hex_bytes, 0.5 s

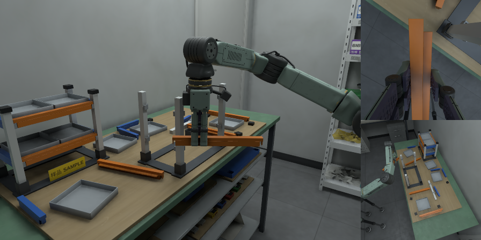R 50 285 702, -1 100 0, 5 0 100, 26. Base. Camera 461, 0 31 95, 100 1 0

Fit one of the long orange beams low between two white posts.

6CC9CF7B88017F7388DC6800800800
